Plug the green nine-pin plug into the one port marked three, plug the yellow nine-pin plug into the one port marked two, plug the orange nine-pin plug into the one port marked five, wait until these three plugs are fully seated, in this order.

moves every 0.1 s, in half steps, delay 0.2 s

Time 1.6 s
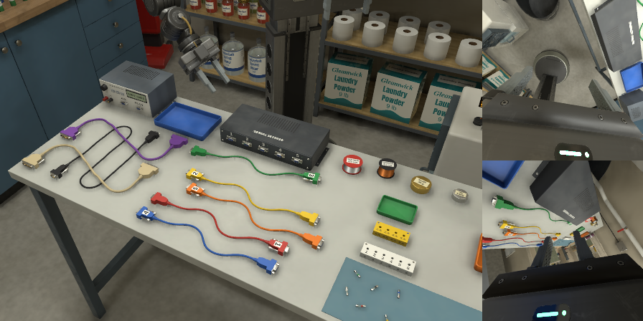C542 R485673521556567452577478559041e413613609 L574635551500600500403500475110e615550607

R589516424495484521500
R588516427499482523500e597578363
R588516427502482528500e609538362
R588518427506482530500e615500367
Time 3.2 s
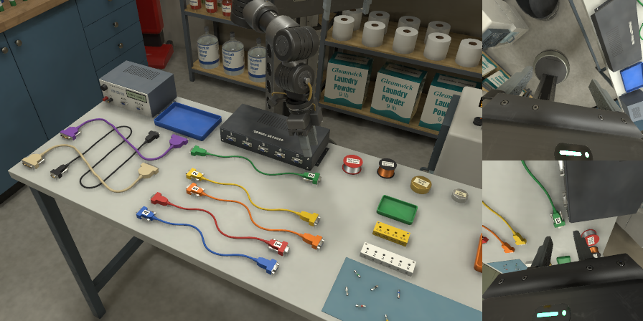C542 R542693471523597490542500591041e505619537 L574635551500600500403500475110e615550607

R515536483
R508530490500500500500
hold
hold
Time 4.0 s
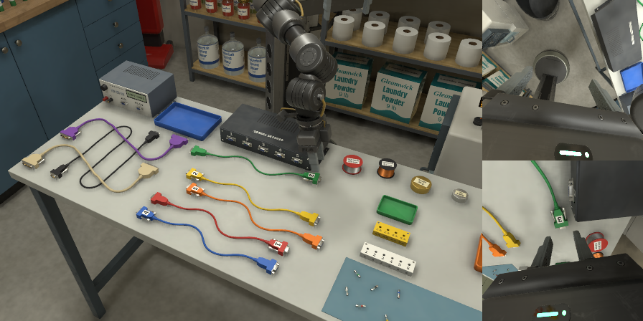C542 R547701467521597491539500592041e525627540 L574635551500600500403500475110e615550607

hold
R500504500
R500520500
R498540501
R498556501500498500500
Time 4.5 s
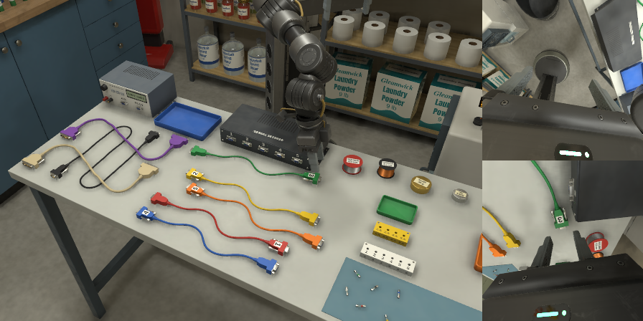C542 R546701467521597491539500592041e525627540 L574635551500600500403500475110e615550607

R498558501
R500546500
R501534502
R503518501
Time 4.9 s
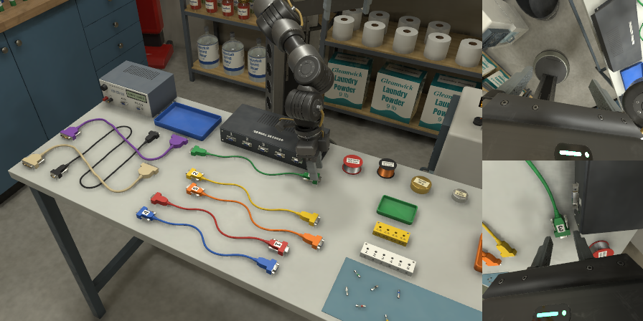C542 R546711467521597492538500592041e525633540 L574635551500600500403500475110e615550607

hold
hold
R497500499500500500460
hold
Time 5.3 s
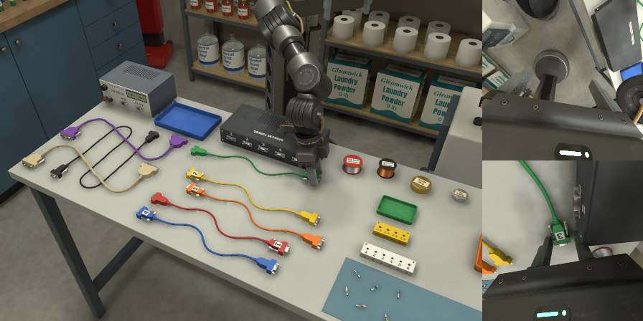C542 R547715468521597492538500592041e526637541 L574635551500600500403500475110e615550607

hold
hold
R499500498
hold
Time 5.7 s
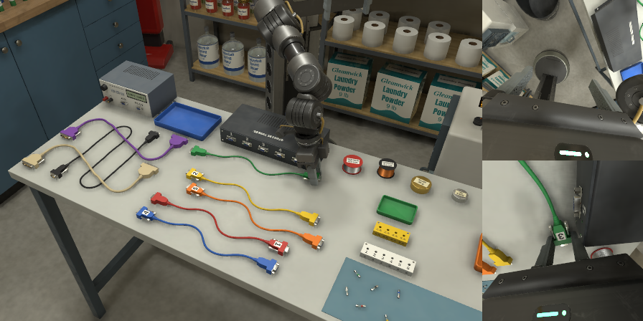C542 R546715468521598492539500592031e526637541 L574635551500600500403500475110e615550607

hold
hold
R498472501500492500500
R495444503500480500500
R483424507499460498500
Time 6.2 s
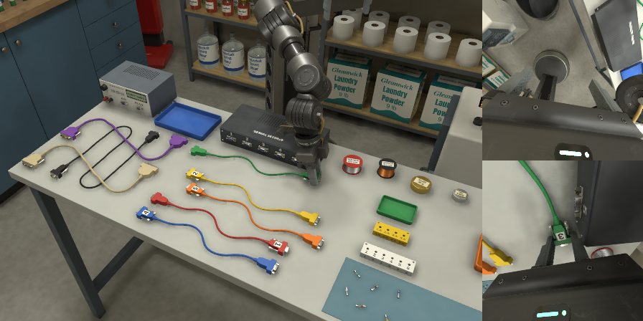C542 R546715467521598492539500592031e526637541 L574635551500600500403500475110e615550607

R466430518500444500500
R446450527500436500500
R431472533500434500500
R422490534502434499500
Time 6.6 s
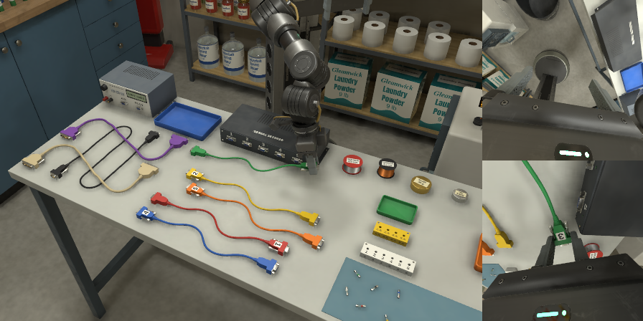C542 R543704469522597496517500599031e520626539 L574635551500600500403500475110e615550607

R420496536503432501500e450476498
R420500536501432502500e462490497
R422502534500434500500e467498501
R420504536500434500500e467502498
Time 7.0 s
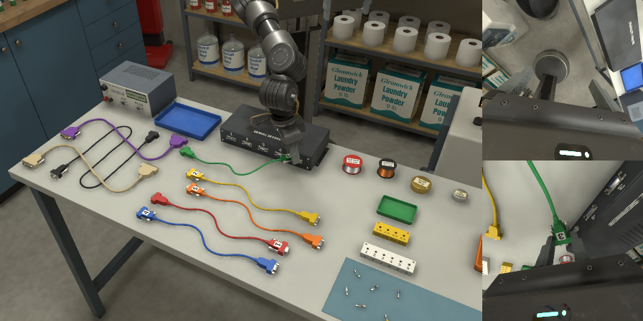C542 R529700475522597506472500596031e507617537 L574635551500600500403500475110e615549607

R420510536501434502500e473502499
R433524537501434502500e478506500
R447538536501440502500e483518500
R473542528500460500500e486524500
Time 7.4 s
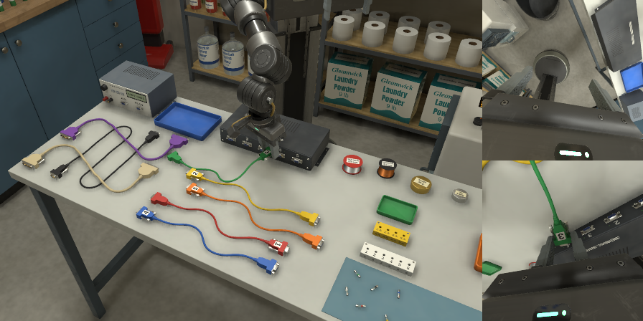C542 R514701482517597515434501575031e500616537 L574635551500600500403500475110e615550607

R490536517500480500500e496528501
R500522507e500516500
R502508503e502508499
hold
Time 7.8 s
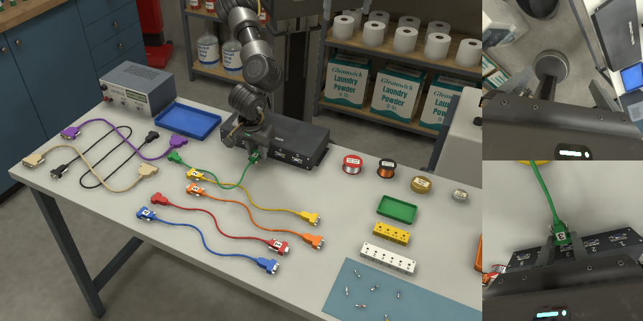C542 R507708487512597519415500552031e497620537 L574635551500600500403500475110e615550607

hold
hold
hold
R503502505497500502500
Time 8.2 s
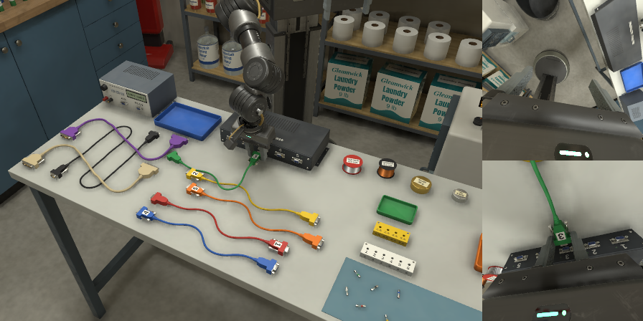C542 R507710488512597519414500552031e497621537 L574635551500600500403500475110e615549606

R506504513495500503500e471494503
R509502516e471496503
R507500517e477502501
R507498514e482496502
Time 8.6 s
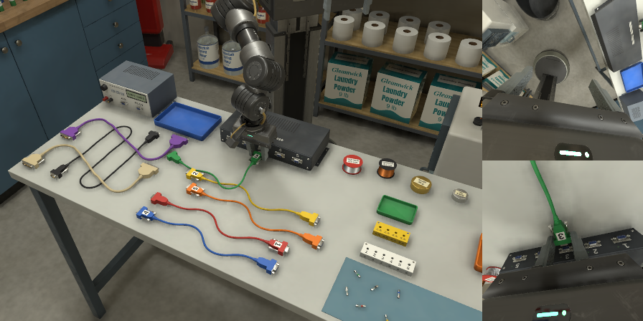C542 R508710489510598517414500552031e495620538 L574635551500600500403500475110e615549606

R508500512
R509500513
R511500519
R514502524
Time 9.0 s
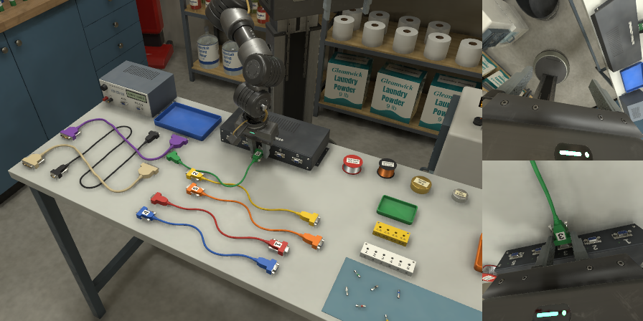C542 R509710491510598517414500552031e491620538 L574635551500600500403500475110e615549607

R517502527
R515502526
R512502521
R507500510
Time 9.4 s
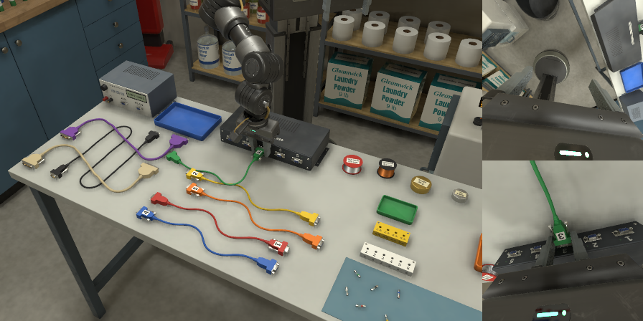C542 R510710492510598515415500552031e487618539 L573635550500600500403500475110e615549606

R500500500
R499500498
hold
hold
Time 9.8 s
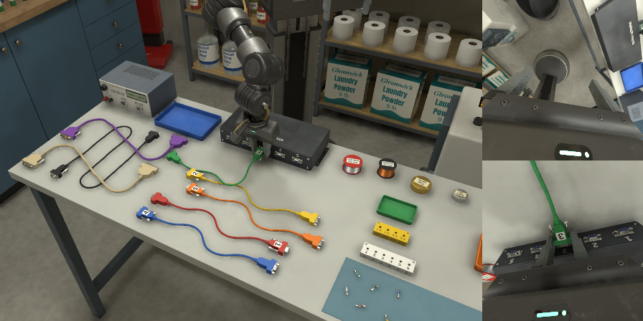C542 R510710492510598517414500552031e488619539 L574635551500600500403500475110e615549607

L499500498
L500500500
R500500500498500501514
R500500500498500501510
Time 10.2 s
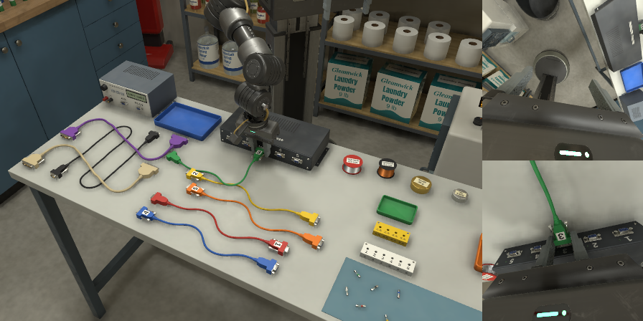C542 R510710492511598518414500552031e490620538 L574635551500600500403500475110e615549607

hold
hold
R501500502
hold
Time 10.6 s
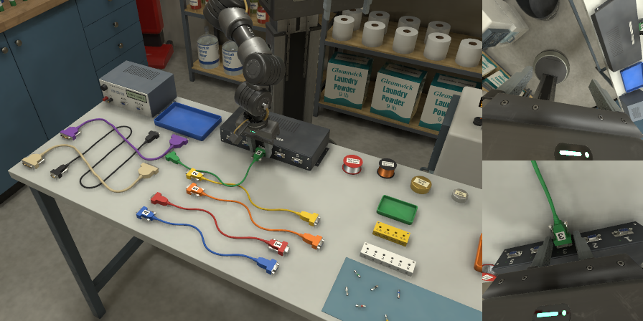C542 R510710492510598517414500552041e489620538 L574635551500600500403500475110e615549607

hold
L500500500
hold
R500496500
R497472499500498500500
R491448497498490501500
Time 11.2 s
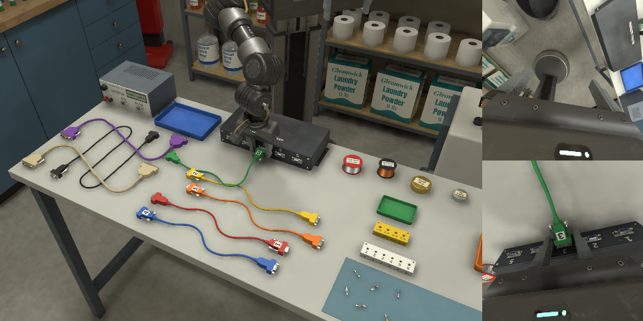C542 R510710492510598517414500552041e489620538 L574635551500600500403500475110e615549607

R473440492496470501500
R453452489492450503500
R437474483491438504500
R432490479491434504500
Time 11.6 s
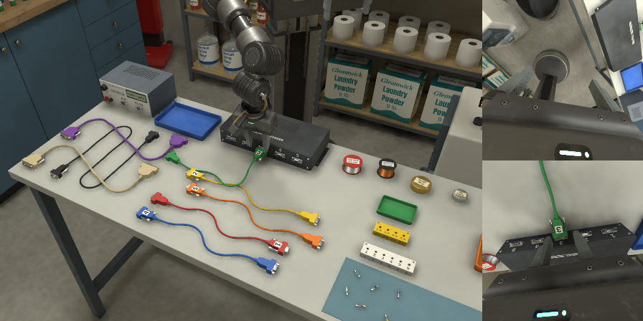C542 R506701491508598516409501541041e488614539 L574635551500600500403500475110e615549607

R428500477489434502500e481502504
R429500478490436500500e472508505
R426502478490434500500e463510506
R429500478489434498500e464508508
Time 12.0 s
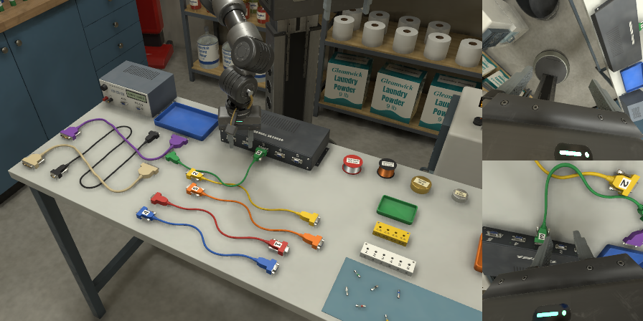C542 R493699487500599511400500498041e487610540 L574635551500600500403500475110e615549607

R431500477491434497500e466512507
R434500478491436497500e468516507
R433504476491434494500e472520505
R432508479491434494500e477528506
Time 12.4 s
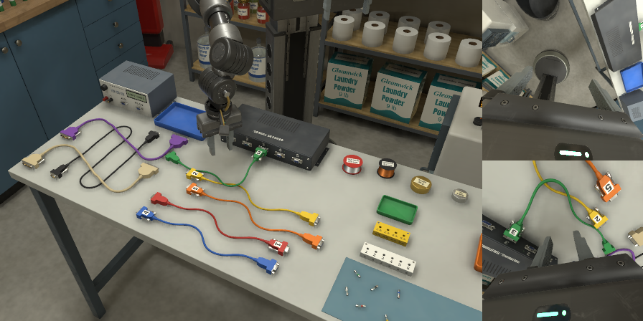C542 R480699483498600504410500456041e480612541 L574635551500600500403500475110e615549607

R435514479493436493500
R440518480493440493500e501538497
R451518485497458495500
R463516489498478497500
